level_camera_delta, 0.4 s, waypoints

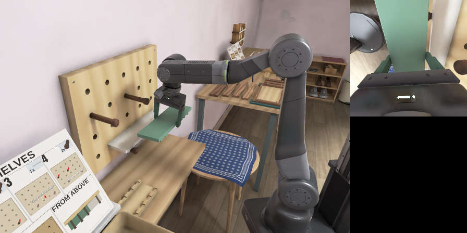R -24 465 846, -12 99 6, -89 -13 44, 90. Base. Camera 743, 1 47 88, 100 -2 0

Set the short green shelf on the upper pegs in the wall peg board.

R475414463502500503490 B500500500
